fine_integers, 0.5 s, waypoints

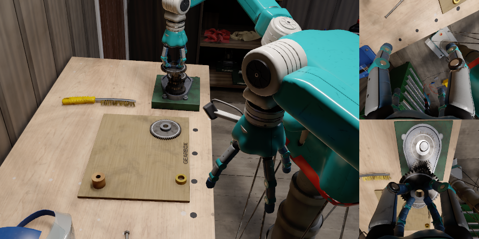R 332 -448 1049, 0 0 -100, -42 91 0, 29, tips 0 -20 122, 22 0 122, 0 22 122, -20 0 122. L 389 229 1182, 0 0 -100, 0 -100 0, 126, tips 0 73 123, 73 0 123, 0 -73 123, -73 0 123. Camera 655 617 1628, -26 -76 -59, -96 28 5
33243,-44818,104870,-6778,30634,25,2852,0,-2038,12244,2161,0,12243,0,2154,12228,-2039,0,12210,38930,22867,118236,31416,8,-40,12610,0,7273,12311,7278,0,12309,0,-7278,12309,-7280,0,12308

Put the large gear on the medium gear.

29533,-52362,104406,-6924,30671,-45,1393,0,-25,11124,-671,0,10560,0,-681,10547,646,0,10630,38955,22880,118212,31416,-10,-38,12610,0,7273,12311,7278,0,12309,0,-7278,12309,-7280,0,12308
